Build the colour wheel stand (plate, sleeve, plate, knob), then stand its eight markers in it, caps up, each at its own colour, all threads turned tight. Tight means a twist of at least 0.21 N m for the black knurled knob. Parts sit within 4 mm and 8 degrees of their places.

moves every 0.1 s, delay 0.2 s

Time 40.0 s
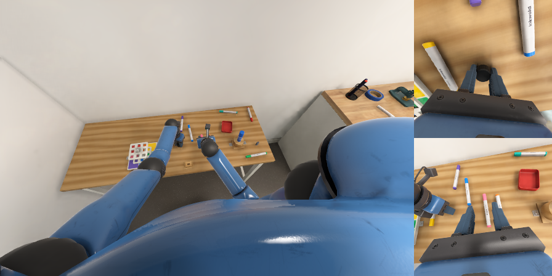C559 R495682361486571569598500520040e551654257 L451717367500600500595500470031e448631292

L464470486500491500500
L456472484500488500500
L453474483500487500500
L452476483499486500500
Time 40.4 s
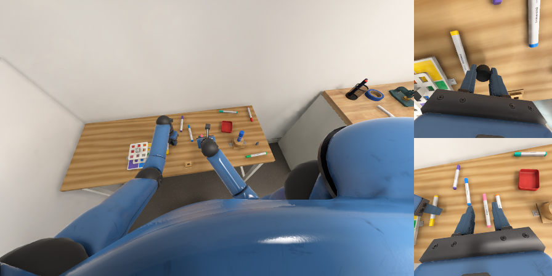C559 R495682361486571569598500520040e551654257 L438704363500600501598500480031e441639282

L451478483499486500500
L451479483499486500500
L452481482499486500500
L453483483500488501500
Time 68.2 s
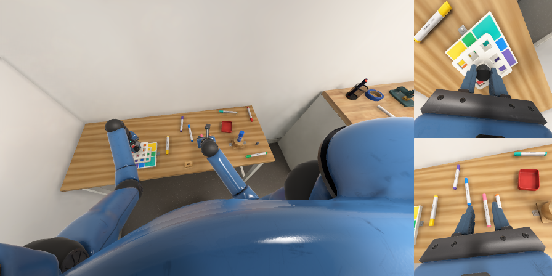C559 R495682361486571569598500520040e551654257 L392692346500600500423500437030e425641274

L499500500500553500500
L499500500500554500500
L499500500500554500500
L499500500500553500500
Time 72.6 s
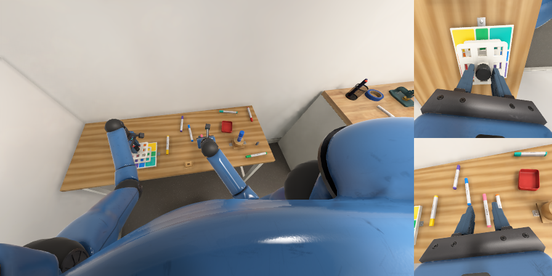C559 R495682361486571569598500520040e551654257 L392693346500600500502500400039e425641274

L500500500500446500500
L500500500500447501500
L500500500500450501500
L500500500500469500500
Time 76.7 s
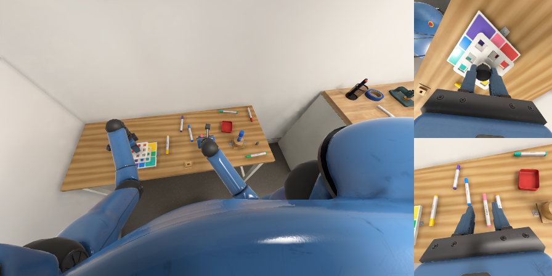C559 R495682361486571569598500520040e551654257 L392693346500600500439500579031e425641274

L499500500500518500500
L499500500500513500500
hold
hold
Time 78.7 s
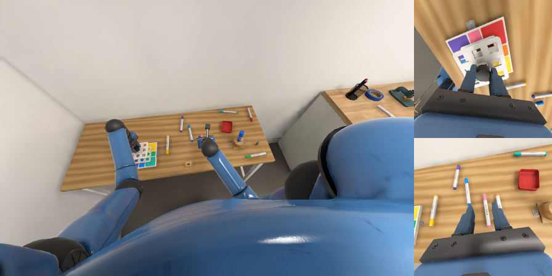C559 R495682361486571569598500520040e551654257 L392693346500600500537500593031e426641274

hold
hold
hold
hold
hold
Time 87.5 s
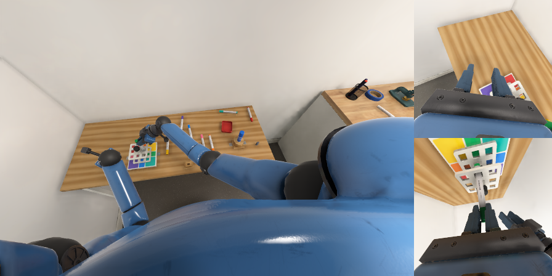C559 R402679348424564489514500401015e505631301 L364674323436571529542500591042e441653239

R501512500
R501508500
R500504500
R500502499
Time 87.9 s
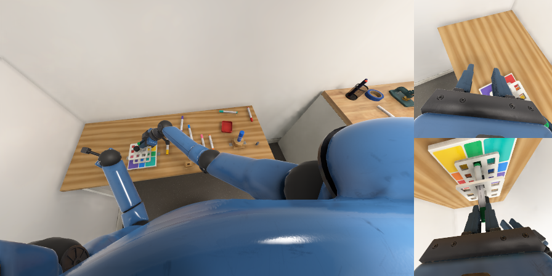C559 R402685348424564489514500401015e504630302 L364674323436571529542500591042e441653239

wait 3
R500500500500500500510
R500500500500500500508
hold
hold
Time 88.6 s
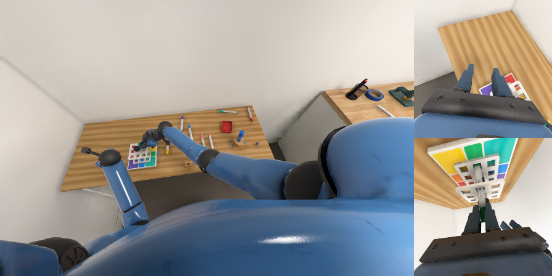C559 R402686348424564489514500401015e504630302 L364674323436571529542500591042e441653239

hold
hold
R502496500
R505489501
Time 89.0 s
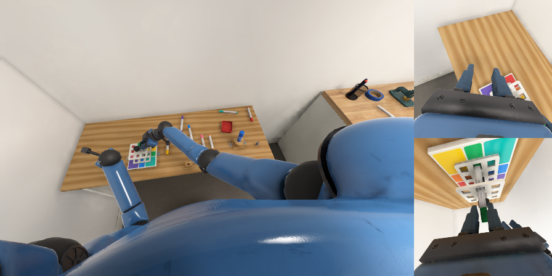C559 R402686348424564489514500401023e504630302 L364674323436571529542500591042e441653239

R511479501
R519468502501500500500
R532473504507498500515
R545491505516496501500
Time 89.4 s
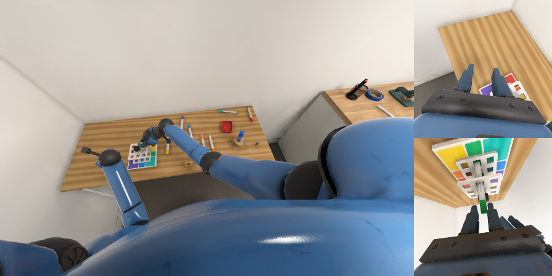C559 R405679348424564489514501401023e507633300 L364674323436571529542500591042e441653239

R550507506525494500500
R546513507533492498500
R542514507537491495500
R539514507537491491500
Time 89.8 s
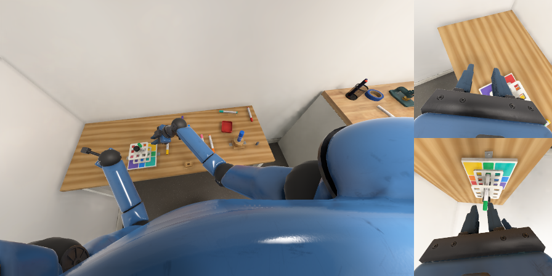C559 R427677351425565507523536409035e524646288 L364674323436571529542500591042e440653239

R538514507536491487500
R538515507535490484500
R539516507533490481500
R540516507531490478500
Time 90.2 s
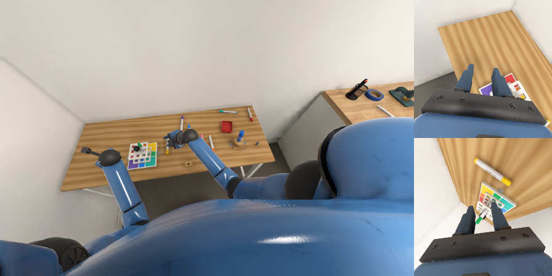C559 R442682354432567530541569440038e533651278 L364674323436571529542500591042e441653239

R540516506528490476500
R539517506525490473500
R539517506523489470500
R540518505520489468500
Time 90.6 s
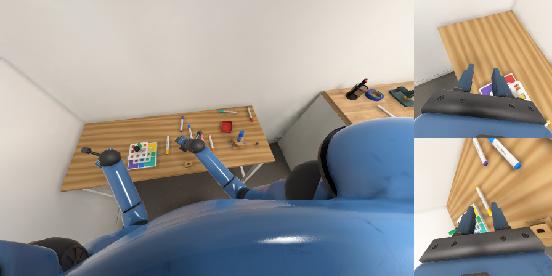C559 R462690358452569555576563486038e544653266 L364674323436571529542500591042e440653239

R542519505517489468500
R545520506513489467500
R544521506509492472500
R539520505505495482500
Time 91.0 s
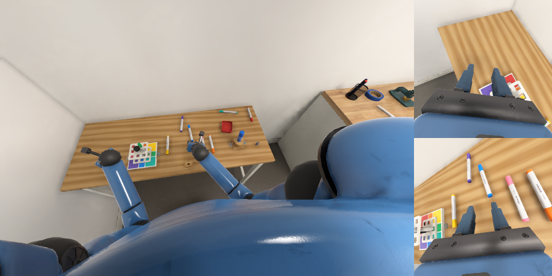C559 R481699360477571567597519515038e548654261 L364674323436571529542500591042e441653239

R530517504502497491500
R518511504
R509507503500500499500
hold
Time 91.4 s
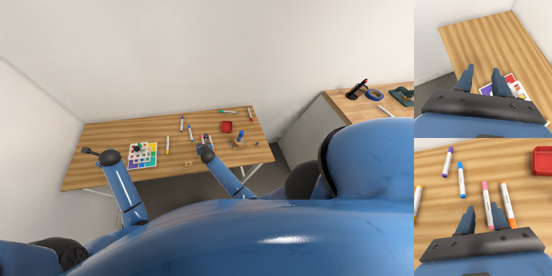C559 R494706362485571569598500521038e551654258 L364674323436571529542500591042e440653239

hold
hold
hold
R500507503
R499514505
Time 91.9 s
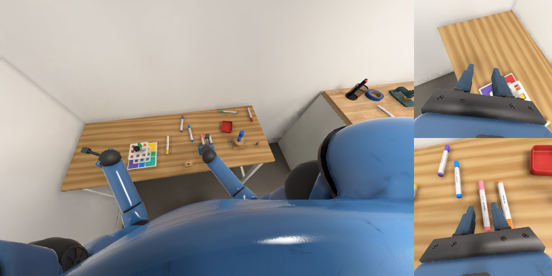C559 R495707362486571569598500521038e551654258 L364674323436571529542500591042e441653239

R499517506
R499516506
R499512505
R500507503
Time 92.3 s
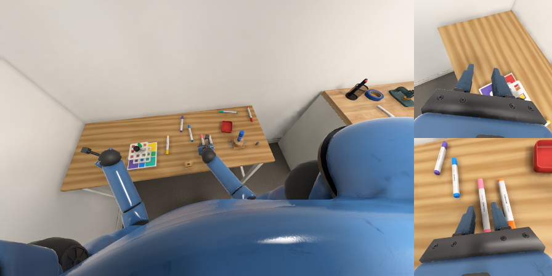C559 R495713365486571569598500520038e548654261 L364674323436571529542500591042e441653239

R500503501
hold
hold
R500500500500500500462
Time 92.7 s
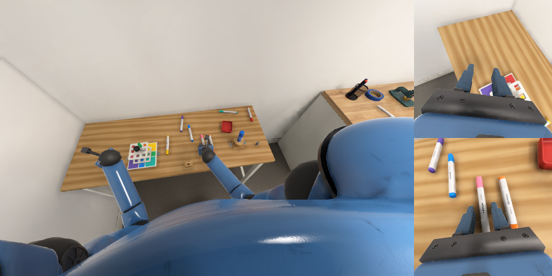C559 R494716366486571569598500520038e548654262 L364674323436571529542500591042e441653239

hold
hold
hold
hold
hold
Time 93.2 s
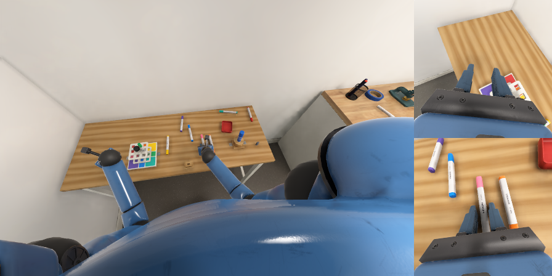C559 R495716366486571569598500520016e548654262 L364674323436571529542500591042e441653239

hold
hold
R500492500 L507499502502499499496
R500485500499502502500 L515499504505497497500
R500480499495510509500 L523499506513491493500
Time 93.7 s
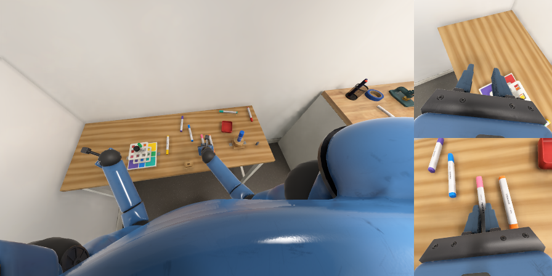C559 R495715366486571569598500520015e548654262 L364674323436571530542500591042e441653239

R499477498490519516500 L527500508522486488500
R499480498488524520500 L524500508526483484500
R498485499487526521500 L520499508527482482500
R497488499486528521500 L518500507527481479500
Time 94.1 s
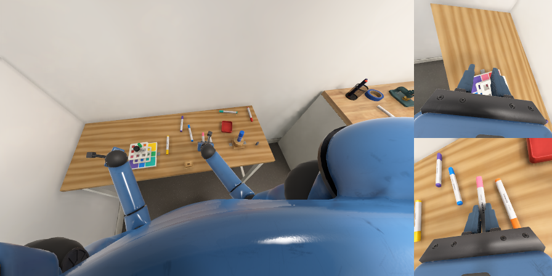C559 R494706365486576563597522494015e547654263 L375674327442571539521467592038e443654235

R497489498485529521500 L517500506526480477500
R496490498485529520500 L516499505524480476500
R496491497485529519500 L516499506523481475500
R495491497485530518500 L516500506522481473500
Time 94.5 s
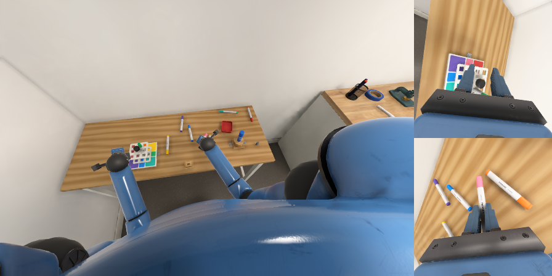C559 R493701364486585551573544448015e545653267 L383674330452571551477434571038e446654230

R494491497484530518500 L516500505520481472500
R493491498484530517500 L516499505518481471500
R492492497484531515500 L516500505516481470500
R491492497483531514500 L517500505514481468500
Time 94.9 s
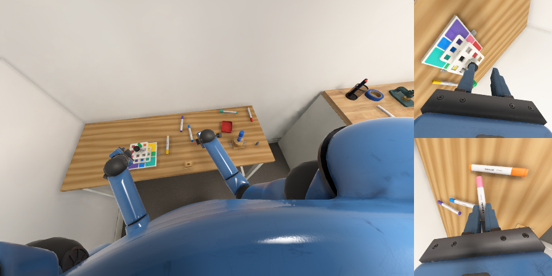C559 R490697363482591537527541413015e541653273 L391674332466571562432436536038e447654228

R491492498482531514500 L517499505513481468500
R490493497482532513500 L517499504511481467500
R489494496481531511500 L517500504508481467500
R489494497481531510500 L517500504506481466500
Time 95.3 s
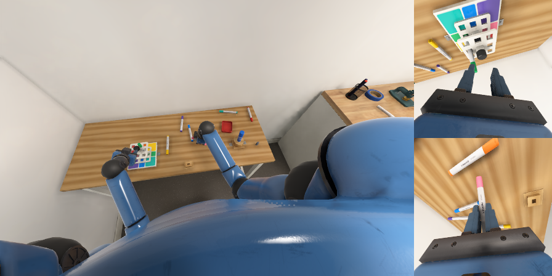C559 R486693362477595522475516405015e538651280 L398674334482571568403475501038e447654227

R489494497480531509500 L517500504504481466500
R488494496479531508500 L516500504502481466500
R487495496479531507500 L516500504500481466500
R487496497478531506500 L517500503498481465500
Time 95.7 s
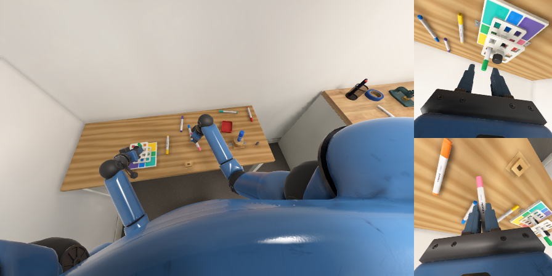C559 R481691361471595507438487423015e536649286 L405674336497571570405520475038e447654229

R487495497477531505500 L517500503496481465500
R487495496477530503500 L517500503494481467500
R487496496476530502500 L517500503492481467500
R487496496475529501500 L517500503490480467500
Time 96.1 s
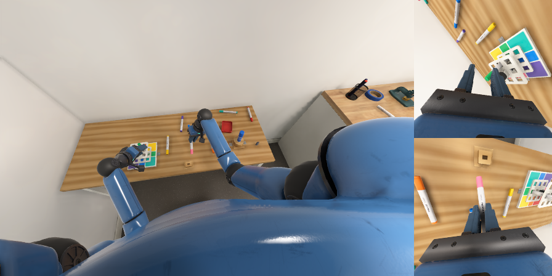C559 R475689359462592489412460475015e532646294 L413674338516571568445564446038e445654232

R486496497474528499500 L517500503488480468500
R486496497473527498500 L517500503486481469500
R486496496473527497500 L516500502484481469500
R484496496473526495500 L516500502482481470500
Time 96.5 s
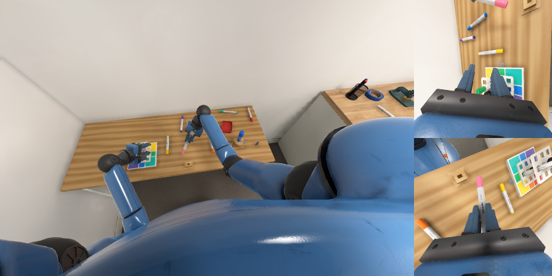C559 R469688357455585474411461525015e530643300 L420674339530571564492568427038e443654235

R482496497473523494500 L518501502481481471500
R480497497476519494500 L520501503480481473500
R479498497481515495500 L521502504479482475500
R481498498489509497500 L524502505481484480500
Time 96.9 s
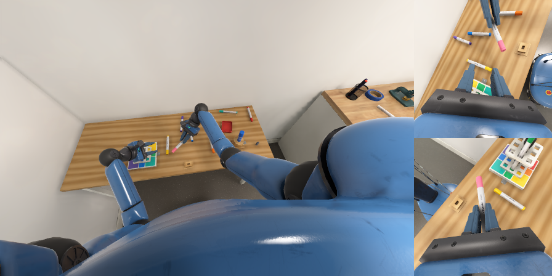C559 R461686356448574457429491570015e526636309 L429675340546571553546533417038e440653241

R486498498496503499500 L526504505484488485500
R494499499 L521505505491493491500
L513505504497498497500
L506503501
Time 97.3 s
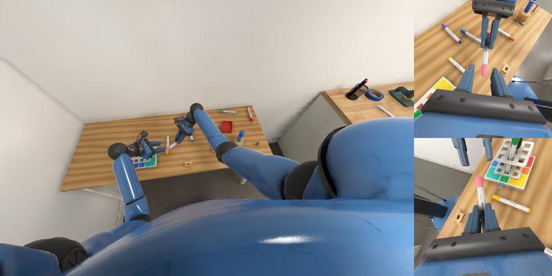C559 R454686355446570453435500576015e523633312 L438676342554571546564502423038e439653244

L501501500500500500500
hold
hold
L502506502
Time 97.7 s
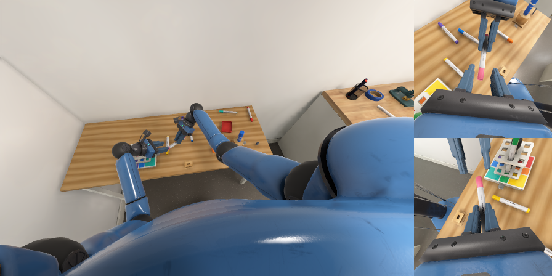C559 R454686355446570454435500576015e522633312 L441677343554571546565500424038e440653244

L504513504500499501500
L505516505
L504515504
L503511503
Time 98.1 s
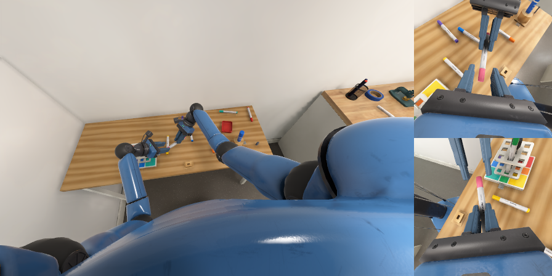C559 R454686355446571454435500576015e522633312 L442682345553571546565500424038e440653244

L503507502
L501503501
hold
hold
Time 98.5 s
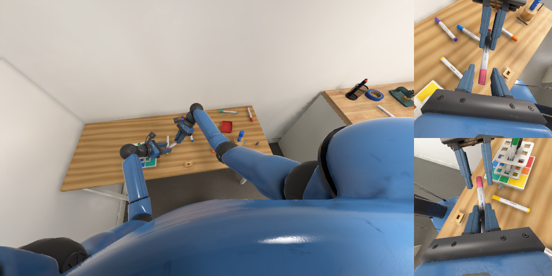C559 R455686355446571454435500576015e522633312 L443686346553571546565500424038e440653244

L500499500500500500462
hold
hold
hold
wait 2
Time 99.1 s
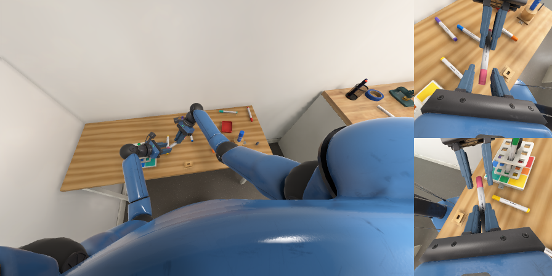C559 R455686355446571454435500576015e522633312 L443686346553571546565500424024e440653244

R500500499 L500500500
hold
hold
R500499499500500500519
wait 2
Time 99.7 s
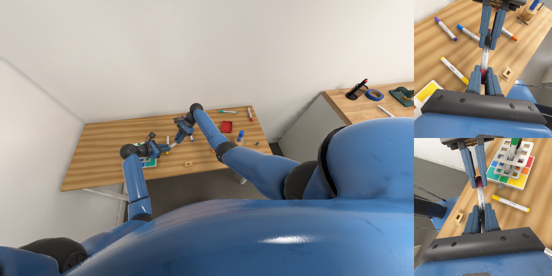C559 R454686355446571454435500576015e522633312 L443686346553571546565500424015e440653244

hold
R500500500
hold
R500499501
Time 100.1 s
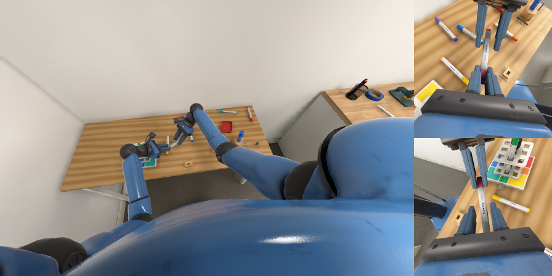C559 R454686355446571454435500576034e522633312 L443686346553571546565500424015e440653244

R502493502
R505486504501499500500
R508481507507495502500
R510480510514489504500
R509488509521482506500
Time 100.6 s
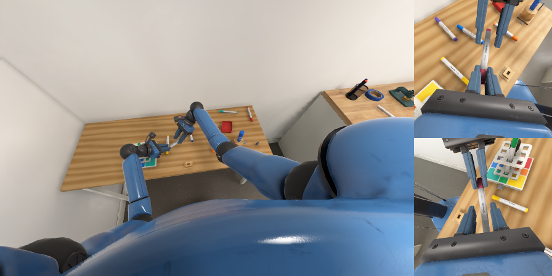C559 R456682356447571455434498575034e523633312 L443686346553571546565500424015e440653244

R506497508527477507500
R505501507529474507500
R504502507528473506500
R504502507527472504500
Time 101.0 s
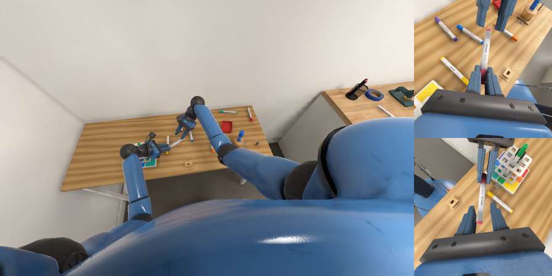C559 R459677360450579464419473552034e524635310 L443686346553571546565500424015e440653244

R504502506527471502500
R504502506527471501500
R504502506526471501500 L500499499
R504502507526470499500 L495494500501500500500
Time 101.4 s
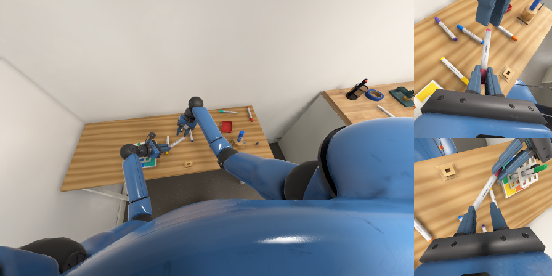C559 R461678364458589483411456491034e524639304 L443686346553571546565500424015e440653244

R504502507525469497500 L488488501503499502500
R504501506524469496500 L478480504509498511500
R504502506524469495500 L469474505516496520500
R504502506523469493500 L467474505517495528500
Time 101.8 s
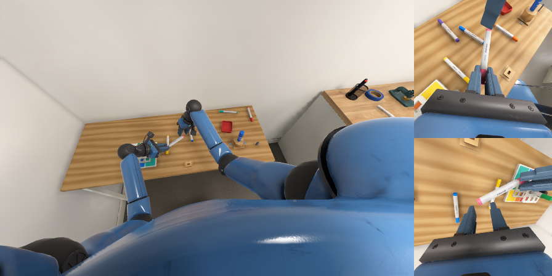C559 R463679367464593500428472437034e525642299 L439682346550571549566506425015e440653243

R504501506523469492500 L469477504515495534500
R504500506523469491500 L469478504509495538500
R504501506522469490500 L469479503503494539500
R503502507521469488500 L468480502496494539500
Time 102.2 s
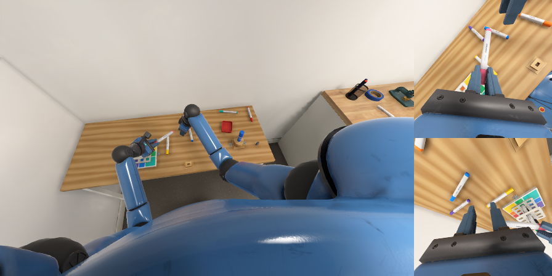C559 R465680369469594516460502409034e526644295 L426672348519572567560546434015e443654237

R503502507521469487500 L467481500490495538500
R503501507521469485500 L467481499483495535500
R504500506521470484500 L468482497477494531500
R503500506520471483500 L469482496471494527500
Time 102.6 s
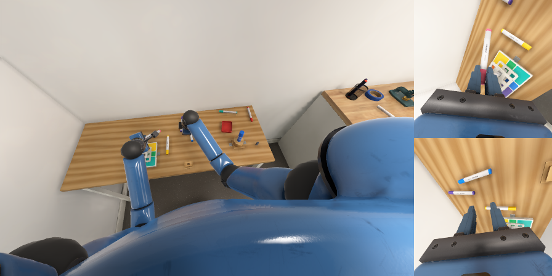C559 R466681372474591533509537407034e527646290 L412663349471571564529570435015e443653239

R503500506520471482500 L470483495467494522500
R503500507520472481500 L469485495464494515500
R503501506519473480500 L468489495463494509500
R503500506519473478500 L470501496470495503500
